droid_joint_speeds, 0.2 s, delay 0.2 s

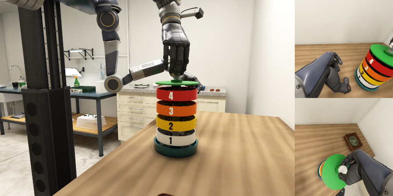R joints 2 103 -106 81 88 -94 135, 474 3 265, -12 19 -97, 51 -83 -22, 24, tips 15 28 124, 21 66 126, 4 67 125, -12 61 122, -28 62 109. L joints 27 7 -4 99 50 -80 -4, 471 174 160, 1 -71 -71, -100 -1 0, 29, tips 16 -16 107, 16 -77 108, 6 -43 74, -10 -40 66, -22 -40 59. Torso joints 724. Base. Camera 605 -563 268, -38 91 -16, 92 38 -1

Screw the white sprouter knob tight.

[-0.10, 0.01, -0.10, -0.29, 0.43, -0.09, 0.78, 0.91, 0.000, 0.000, 0.000, 0.000, 0.000, 0.000, 0.000, 0.000, 0.000, 0.000, 0.000, 0.000, 0.000, 0.000, 0.000, 0.00, -0.01, 0.00, 0.00, 0.00, 0.00, -0.01, 0.70, 0.000, 0.000, 0.000, 0.000, 0.000, 0.000, 0.000, 0.000, 0.000, 0.000, 0.000, 0.000, 0.000, 0.000, 0.000, 0.002, 0.000, 0.000, 0.00]
